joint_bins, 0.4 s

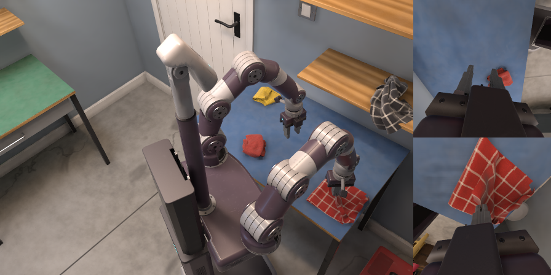R joints -12 36 22 94 1 26 -53, 459 -101 834, 2 1 -100, 90 -43 1, 2. L joints -2 12 28 102 2 35 -90, 424 171 940, 4 -2 -100, -100 0 -4, 40. Torso joints 678. Base. Camera -210 -591 2066, 21 62 -76, 90 -42 -9

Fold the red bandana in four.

133 129 121 120 131 142 120 6 128 128 128 128 128 128 128 108 128 128 128 128
